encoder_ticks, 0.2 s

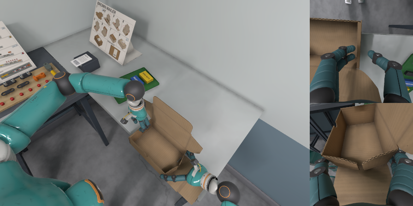R joints 48 53 -36 93 115 -63 29, 473 -101 41, -2 85 -52, 100 -2 -6, 126, tips 0 -83 140, 12 76 145, -12 76 146. L joints 84 49 -57 99 87 -100 -24, 469 124 98, 0 -1 -100, 1 100 -1, 30, tips 0 24 145, 12 -22 146, -12 -23 147. Torso joints 474. Base. Camera 240 -182 759, 44 41 -80, 70 -72 2
2592,2656,1636,3106,3351,1331,2380,126,0,-83,140,12,76,145,-12,76,146,3002,2602,1399,3176,3032,912,1777,30,0,24,145,12,-22,146,-12,-23,147,474,0,0,2048

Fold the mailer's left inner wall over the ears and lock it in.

2592,2654,1635,3103,3352,1328,2380,126,0,-71,146,12,71,147,-12,58,152,3011,2620,1390,3167,3046,918,1757,30,0,24,146,12,-22,146,-12,-23,147,475,0,0,2048
